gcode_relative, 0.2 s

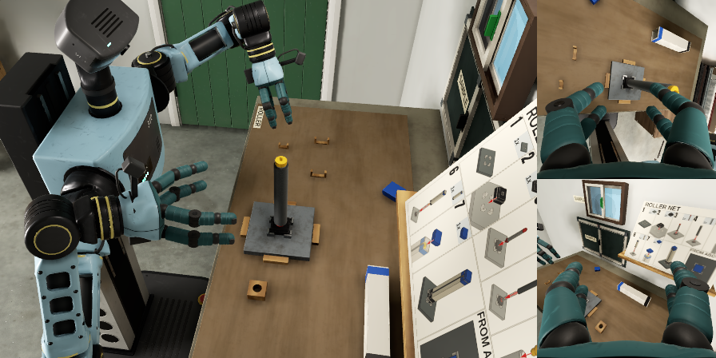R 352 -298 445, 85 49 -19, 51 -85 12, 112, tips 19 -66 131, 19 66 131, -19 66 131, -19 -66 131. L 406 120 284, 33 -36 -87, 11 -90 41, 59, tips 18 38 131, 19 -38 131, -19 -38 131, -19 37 131. Base. Camera 508 -774 993, -10 69 -71, 99 14 -1

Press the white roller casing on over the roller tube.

T2 G91 G1 X7.1 Y14.1 Z-9.0 A-3.4 B2.8 C6.5 S59.3
